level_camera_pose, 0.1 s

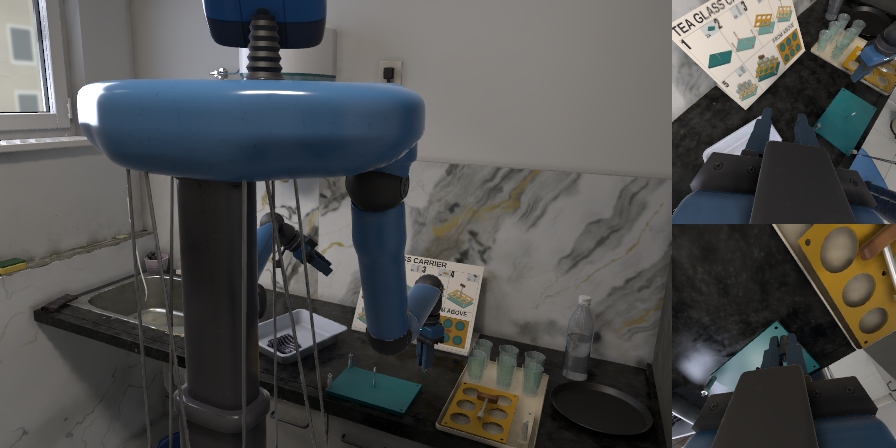R 265 720 1340, 0 100 -1, 55 -1 -83, 12. L -19 516 1556, 74 65 16, 9 13 -99, 35. Base. Camera 810, 0 23 97, 100 -2 0
R566680585500600499555499417012 L495629639574565516509513401035 B500500500

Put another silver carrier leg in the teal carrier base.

R563687587500600500555500417000
